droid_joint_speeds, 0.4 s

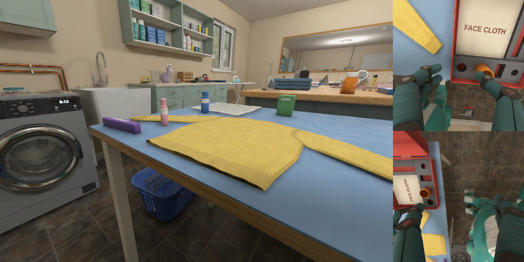R joints 105 132 -31 130 -36 112 42, 219 -353 300, -1 0 -100, -100 -2 1, 126, tips 0 -75 146, 12 74 147, -12 74 147. L joints 137 2 -74 51 -77 96 -10, 433 -226 157, 0 1 -100, 2 -100 -1, 62, tips 0 40 146, 12 -39 147, -12 -39 147. Torso joints 374. Base. Head 38 18. Camera 167 57 141, 75 59 -31, 62 -79 0

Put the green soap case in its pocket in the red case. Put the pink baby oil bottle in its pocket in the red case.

[0.00, 0.00, 0.00, 0.00, 0.00, 0.00, 0.00, 0.00, 0.000, 0.000, 0.000, 0.000, 0.000, 0.000, 0.000, 0.000, 0.000, 0.00, 0.00, 0.00, 0.00, 0.00, 0.00, 0.00, 0.50, 0.000, 0.000, 0.000, 0.000, 0.000, 0.000, 0.000, 0.000, 0.000, 0.000, 0.056, 0.147, 0.064, 0.00, 0.00]
